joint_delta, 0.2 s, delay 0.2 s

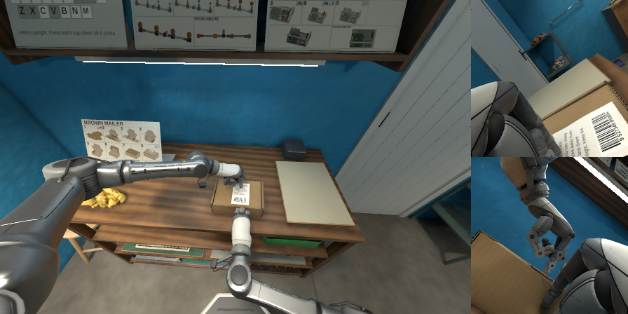R joints 4 17 -71 101 -76 -76 93, 452 -11 870, 74 -6 -67, 67 -5 74, 6, tips 16 34 135, 17 64 134, 7 47 81, -11 43 71. L joints 59 45 -77 105 92 -23 -29, 574 -16 910, 3 -34 -94, -9 93 -35, 0, tips 22 -47 87, 18 -52 135, 7 -47 81, -11 -43 72. Torso joints 801. Base. Head 1 43. Camera 136 2 1505, 73 1 -69, 1 -100 0

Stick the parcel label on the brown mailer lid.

R501500502500502500499505t500500500i498509502m500500500r500500500 L479522479566376520610500t500500500i500502499m500500500r500500500 B500500500 E500500
